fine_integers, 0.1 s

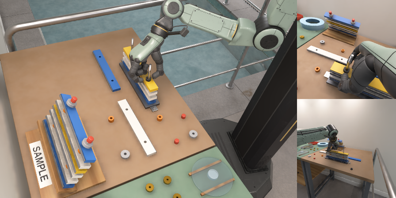R 527 2 90, -9 36 -93, 97 25 0, 19, tips 22 29 129, 23 83 130, 8 52 90, -14 48 80. Base. Camera 733 692 812, -20 -63 -75, -98 20 9
52718,247,9043,-17307,-22262,-3368,1917,2250,2921,12886,2306,8261,13006,817,5236,8955,-1355,4828,7980,0,0,0

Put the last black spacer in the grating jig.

52721,244,9534,-17308,-22262,-3370,1818,2253,2993,12897,2306,8161,13106,818,5238,8968,-1354,4842,8019,-2,0,0
